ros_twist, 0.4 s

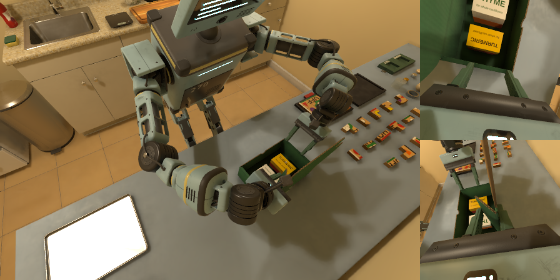R 646 -83 1024, -1 85 -53, 100 1 -1, 32. L 557 118 946, 0 -44 -90, -100 0 0, 70. Base. Camera 718 -391 1584, -48 31 -82, 56 83 -2

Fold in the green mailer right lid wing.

right_twist: {linear: {x: 0.000, y: 0.000, z: 0.000}, angular: {x: 0.00, y: 0.00, z: 0.01}}
right_gripper: {position: 0.023}
left_twist: {linear: {x: 0.000, y: 0.000, z: 0.000}, angular: {x: 0.00, y: 0.00, z: 0.00}}
left_gripper: {position: 0.070}
cmd_vel: {linear: {x: 0.000, y: 0.000}, angular: {z: 0.000}}
